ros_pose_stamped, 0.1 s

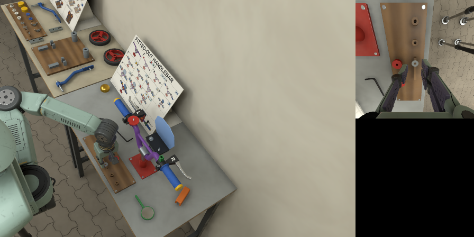R 527 102 61, 0 11 -99, -100 -1 0, 32. Base. Camera 256 -554 1263, 44 45 -78, 82 -56 14
pose: {position: {x: 0.5273, y: 0.1018, z: 0.0609}, orientation: {x: -0.708, y: 0.704, z: 0.038, w: 0.037}}
gripper: {position: 0.0319}
base: {forward: 0.0000, left: 0.0000, turn_left: 0.000}

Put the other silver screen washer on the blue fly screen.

pose: {position: {x: 0.5262, y: 0.1026, z: 0.0549}, orientation: {x: -0.708, y: 0.704, z: 0.038, w: 0.037}}
